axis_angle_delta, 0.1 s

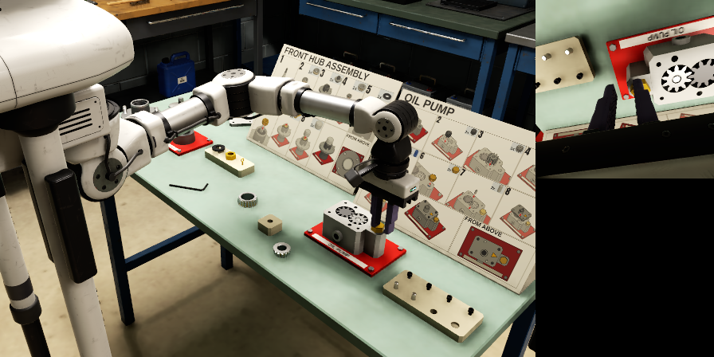R 656 -356 101, 1 -2 -100, 7 100 -2, 22. Base. Camera -131 -783 717, 62 59 -51, 69 -72 1

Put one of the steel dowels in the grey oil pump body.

position: -0.6 -0.8 -0.3; rotation: -0.05 0.01 1.00 27.5
base: 0.0 0.0 0.0
